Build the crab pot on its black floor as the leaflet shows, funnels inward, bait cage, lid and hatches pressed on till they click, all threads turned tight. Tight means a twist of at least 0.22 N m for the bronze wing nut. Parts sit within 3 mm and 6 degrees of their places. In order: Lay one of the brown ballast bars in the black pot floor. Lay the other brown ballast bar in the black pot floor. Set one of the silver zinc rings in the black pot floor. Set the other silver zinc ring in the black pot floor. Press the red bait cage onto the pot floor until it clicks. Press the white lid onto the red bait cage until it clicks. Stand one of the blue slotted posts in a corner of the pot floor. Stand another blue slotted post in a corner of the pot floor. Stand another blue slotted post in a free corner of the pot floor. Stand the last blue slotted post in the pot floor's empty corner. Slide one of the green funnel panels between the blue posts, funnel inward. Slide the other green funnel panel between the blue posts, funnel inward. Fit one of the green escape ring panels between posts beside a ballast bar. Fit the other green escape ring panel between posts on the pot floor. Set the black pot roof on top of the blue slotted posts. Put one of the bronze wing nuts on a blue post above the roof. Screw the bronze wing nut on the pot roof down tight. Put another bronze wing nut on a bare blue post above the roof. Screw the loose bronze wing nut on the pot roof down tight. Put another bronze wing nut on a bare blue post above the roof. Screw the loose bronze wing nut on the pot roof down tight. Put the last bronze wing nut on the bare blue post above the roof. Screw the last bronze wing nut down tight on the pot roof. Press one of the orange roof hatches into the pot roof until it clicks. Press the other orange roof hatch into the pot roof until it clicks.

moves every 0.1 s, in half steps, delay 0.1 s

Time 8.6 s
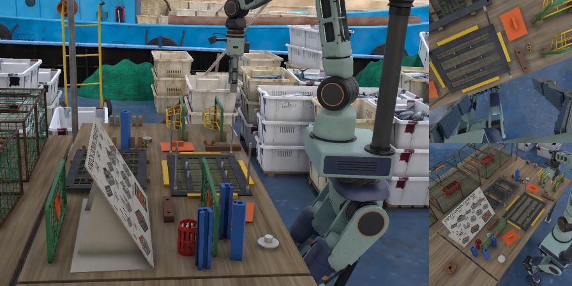C518 R520602728500600500499500600138e584500676

hold
R500494500
R500482500e500482500
R500466500e500464500
R500454500e500456500
R500450500e501458499
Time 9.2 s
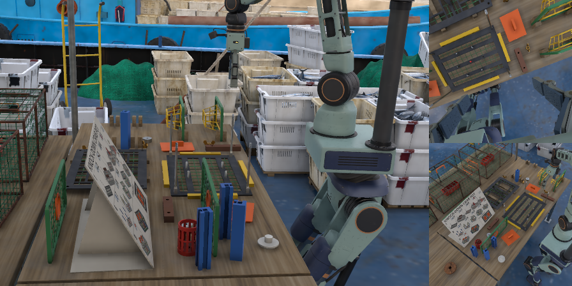C518 R520597728500600500499500600138e584496676

R500450500e501458499
R500458500e500458500
R500460500e499458501
R500462500e499458501
R500472500e497460503
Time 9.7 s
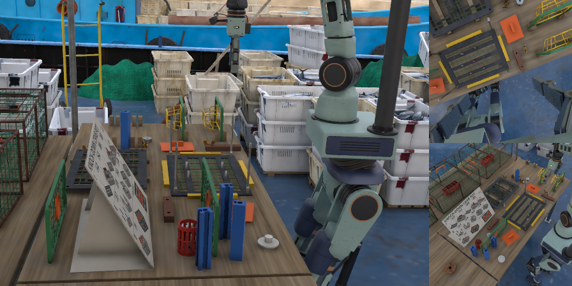C518 R520584728500600500499500600138e584485676

R500488500e497476503
hold
R500500500
hold
hold
R496516507500500500460
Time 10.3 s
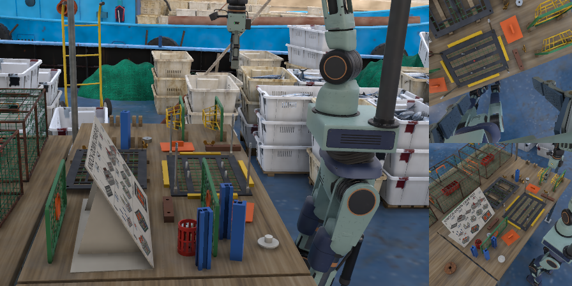C518 R520582728500600500499500600138e584479676

R492536517500500500460
R485560530500500500460
R479574538500500500460
R476588544500500500460
R475596548501500501460
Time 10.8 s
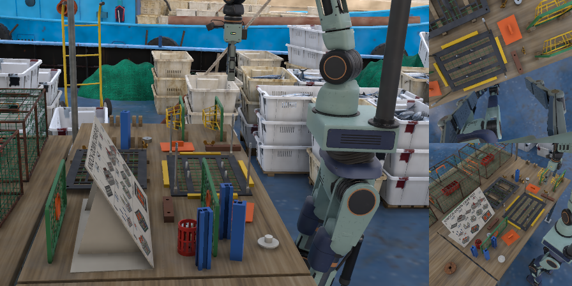C518 R517596735501600499499501600099e572484685

R472600551501500501460
R471596550501500501467
R475598548
R485600547501498501500
R498604545501494501500
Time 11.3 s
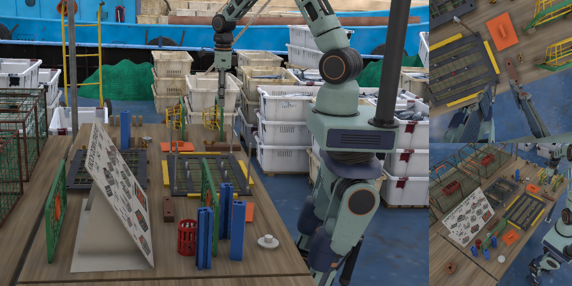C518 R511620747501600499499501600044e558495698

R509602542501488501500
R519592535501484501500
R524578529501484501500
R523558520501488501500
R516536513501490501500
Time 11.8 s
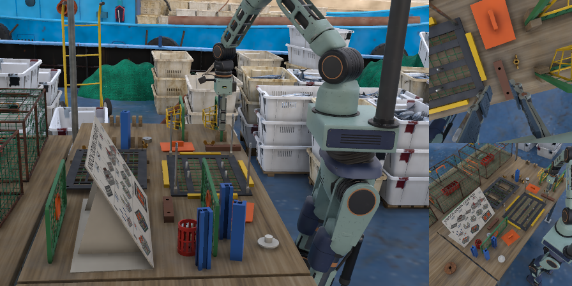C518 R514645757501600499488501599044e550510713

R509516506
hold
hold
hold
R500520500
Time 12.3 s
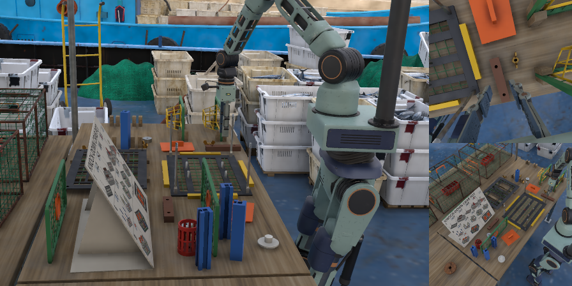C518 R516650759501600500484500599044e550512716

R500540500
R500556500
R500556500
R500548500
R500534500501500501460
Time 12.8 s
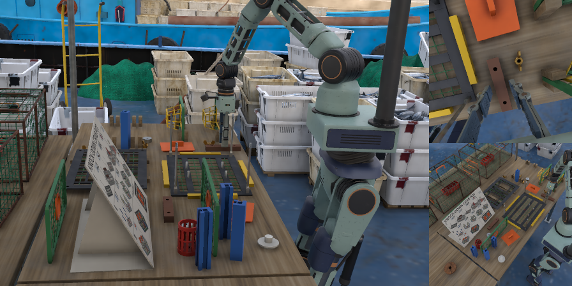C518 R516663759501600500484500599044e547521720

R500518500501500501460
R500506500500500500460
hold
hold
R493484499500504500500
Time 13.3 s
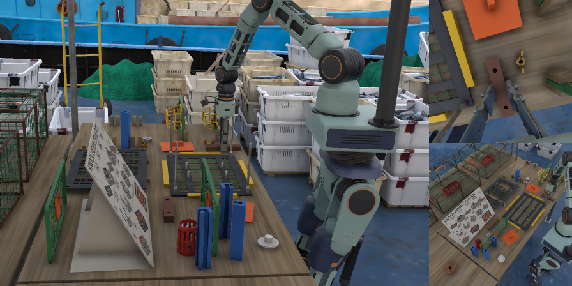C518 R516666759501600500484500599027e546522721

R480466495500510500500
R452452478500528500500
R429448458501548501500
R424452431501564501500
R438458409500574500500
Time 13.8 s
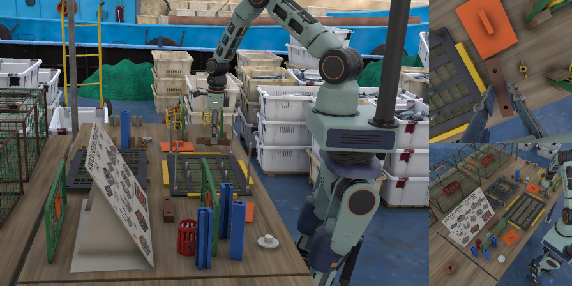C518 R504656753500600501511499599027e542518713

R465468390500576500500
R489474383500574500500
R512482380499572501500
R527488378497568500500
R543496382499564499500e506470417
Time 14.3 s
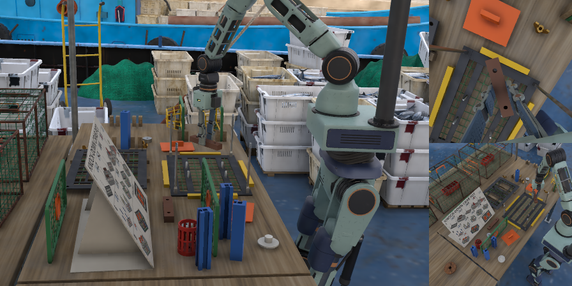C518 R500650719500600501576500565027e536507684

R549502391499562499500e506476422
R554510399497560500500e509482439
R554514416499554499500e507490456
R545514440499542499500e505496474
R528512463499528499500e501500487
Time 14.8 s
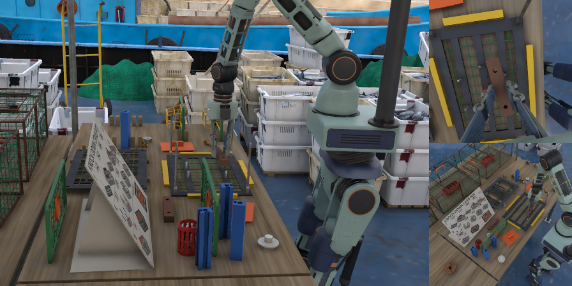C518 R513652696500600501598500522027e538502670

R514506483499514499500e499502496
Re500500497
hold
hold
R501502501501500501500
R503508503
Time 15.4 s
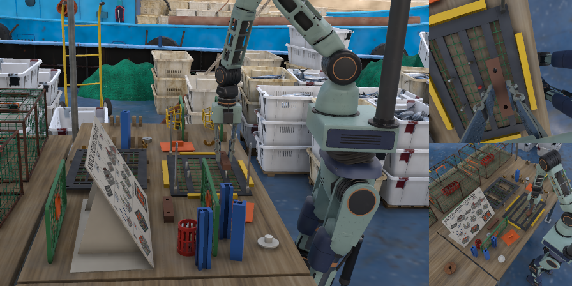C518 R515654693501600500599499512027e538502668

R504512501503500500500
R500512500
R499512499
R500514500
R501518501
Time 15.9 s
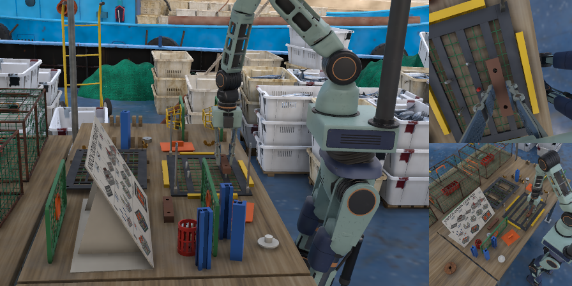C518 R516658693501600502599499512027e535505670

R500520500
R500520500
R500516500
R500508500
hold
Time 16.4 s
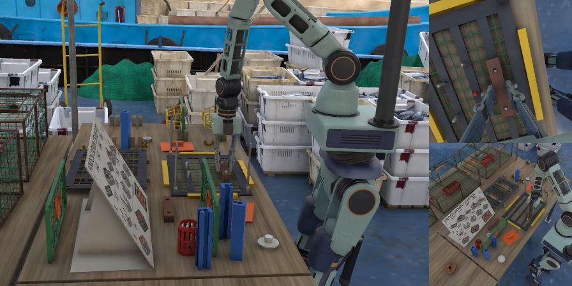C518 R516663693500600502599499512027e532509674

hold
R500504500500500500512
hold
hold
hold
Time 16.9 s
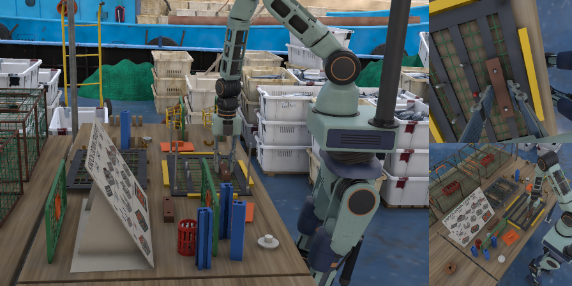C518 R516664693500600502599499512039e532509674

R501488499
R500470500
R496452484
R486440458
R478432434500500500505
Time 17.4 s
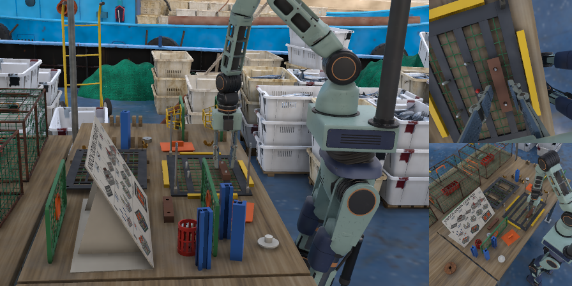C518 R515658692500600502599500512039e535505669

R474428418
R471430413
R467430408500500497500
R464434408
R460438407
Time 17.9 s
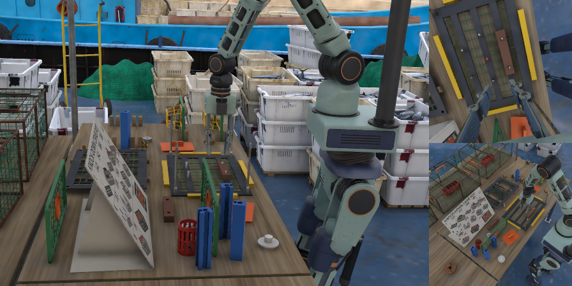C518 R507637668501600502599499512044e552494643

R455444406
R450450406499500499500
R443462404
R437480404e488530449
R433506406500498500500
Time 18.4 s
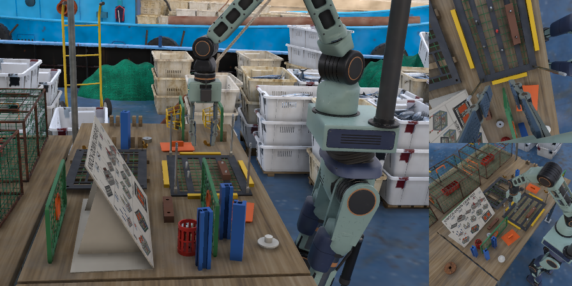C518 R493624643501600501599498512044e556497630

R433530411499498501500
R437554419
R447574425497500503500
R460582435
R470580445
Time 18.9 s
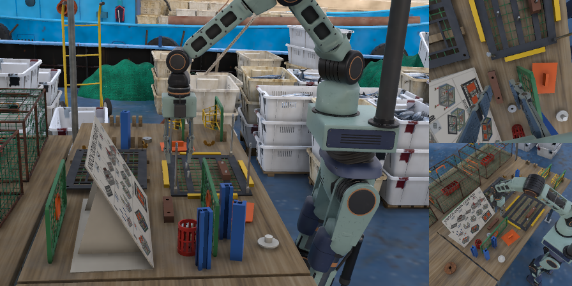C518 R478634622502600502599498513044e547510620

R481568459
R488552472497502503500
R494530486
R499512496
hold
